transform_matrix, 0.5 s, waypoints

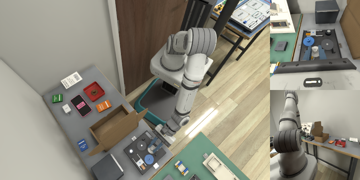R 598 209 901, 77 -14 -62, -17 -99 1, 23. Camera 785 235 1819, -39 -30 -87, -60 80 0
matrix: 0.609 -0.170 0.775 0.598 -0.100 -0.985 -0.138 0.209 0.787 0.006 -0.617 0.901; gripper: 0.023

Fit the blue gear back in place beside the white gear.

matrix: 0.633 -0.187 0.751 0.612 -0.120 -0.982 -0.144 0.213 0.765 0.000 -0.644 0.929
